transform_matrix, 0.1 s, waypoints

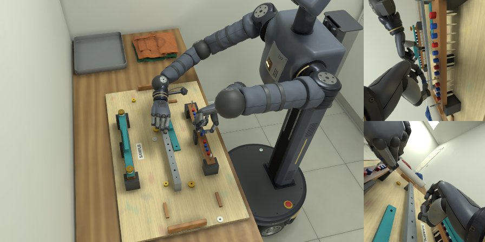R 579 69 108, 20 59 -78, 3 80 61, 8, tips 18 30 106, 18 64 107, 6 44 74, -10 40 66, -22 39 60. L 430 111 120, 38 73 -57, -90 44 -3, 2, tips 19 -34 106, 19 -56 108, 6 -45 62, -10 -43 56, -22 -42 51. Base. Camera 721 911 1143, -16 -65 -75, -97 23 1
right matrix: -0.979 0.031 0.199 0.579 0.145 0.795 0.589 0.069 -0.141 0.605 -0.783 0.108; gripper: 0.008; thumb: 0.018 0.030 0.106; index: 0.018 0.064 0.107; middle: 0.006 0.044 0.074; ring: -0.010 0.040 0.066; little: -0.022 0.039 0.060
left matrix: -0.234 -0.895 0.378 0.430 -0.524 0.444 0.727 0.111 -0.819 -0.028 -0.573 0.120; gripper: 0.002; thumb: 0.019 -0.034 0.106; index: 0.019 -0.056 0.108; middle: 0.006 -0.045 0.062; ring: -0.010 -0.043 0.056; little: -0.022 -0.042 0.051
base: 0.000 0.000 0.000

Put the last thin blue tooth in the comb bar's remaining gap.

right matrix: -0.979 0.035 0.202 0.579 0.149 0.798 0.583 0.068 -0.141 0.601 -0.787 0.109; gripper: 0.009; thumb: 0.017 0.030 0.106; index: 0.017 0.064 0.107; ring: -0.010 0.040 0.065
left matrix: -0.234 -0.893 0.384 0.431 -0.525 0.449 0.723 0.111 -0.819 -0.032 -0.573 0.108; gripper: 0.001; thumb: 0.019 -0.038 0.105; index: 0.020 -0.051 0.106; ring: -0.010 -0.044 0.055; little: -0.021 -0.041 0.052
base: 0.000 0.000 -0.001
